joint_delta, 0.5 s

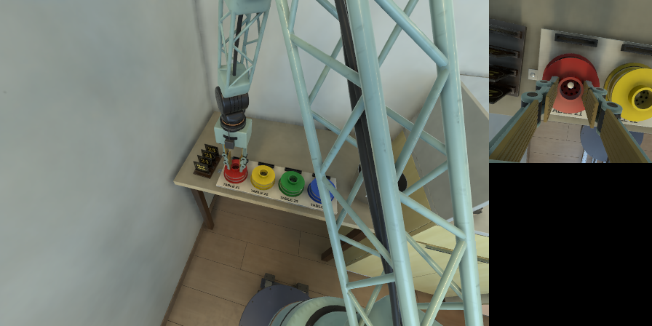R joints -38 39 120 0 21 37, 547 405 79, 0 0 -100, 1 -100 0, 43. Torso joints 155. Base. Camera 53 230 758, 60 16 -79, 26 -97 0

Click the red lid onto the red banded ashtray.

R500503499500499499515 B500500500
